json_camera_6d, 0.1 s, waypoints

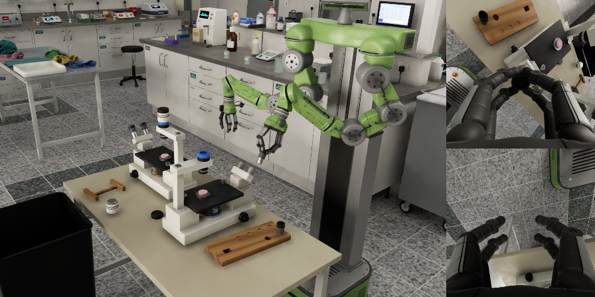R 28 -112 2348, -2 92 39, 45 36 -82, 50, tips 19 -33 147, 18 33 146, -18 33 146, -18 -33 146. L 170 7 1757, -40 91 4, -91 -39 -15, 4, tips 19 9 145, 18 -10 145, -18 -10 146, -18 11 146. Base. Camera 976, 2 -92 -39
{"right": {"position": [0.028, -0.112, 2.348], "rotation": [0.892, -0.164, 0.422, 0.452, 0.356, -0.818], "gripper": 0.050, "thumb": [0.019, -0.033, 0.147], "index": [0.018, 0.033, 0.146], "middle": [-0.018, 0.033, 0.146], "ring": [-0.018, -0.033, 0.146]}, "left": {"position": [0.170, 0.007, 1.757], "rotation": [0.120, 0.101, -0.988, -0.907, -0.393, -0.150], "gripper": 0.004, "thumb": [0.019, 0.009, 0.145], "index": [0.018, -0.010, 0.145], "middle": [-0.018, -0.010, 0.146], "ring": [-0.018, 0.011, 0.146]}, "base": [0.000, 0.000, 0.000]}

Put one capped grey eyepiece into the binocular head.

{"right": {"position": [0.027, -0.112, 2.347], "rotation": [0.892, -0.160, 0.423, 0.452, 0.357, -0.818], "gripper": 0.050, "thumb": [0.019, -0.033, 0.147], "index": [0.018, 0.033, 0.146], "middle": [-0.018, 0.033, 0.146], "ring": [-0.018, -0.033, 0.146]}, "left": {"position": [0.124, -0.008, 1.829], "rotation": [0.022, -0.058, -0.998, -0.864, -0.504, 0.010], "gripper": 0.000, "thumb": [0.019, -0.001, 0.140], "index": [0.018, 0.007, 0.137], "middle": [-0.018, 0.007, 0.137], "ring": [-0.018, -0.007, 0.138]}, "base": [0.000, 0.000, 0.000]}
